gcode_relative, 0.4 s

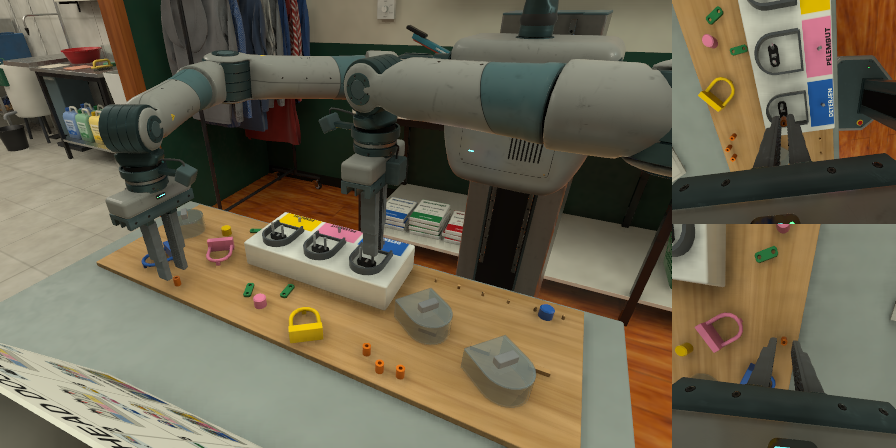R 680 -412 902, 0 0 -100, 99 12 0, 25. L 491 -98 962, 0 0 -100, -99 -12 0, 11. Camera 971 186 1327, -69 -52 -50, -59 81 -3

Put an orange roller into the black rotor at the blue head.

T1 G91 G1 X0.0 Y-0.1 Z0.0
T2 G91 G1 X0.3 Y-0.1 Z-9.2 A0.0 B0.0 C0.0 S0.3
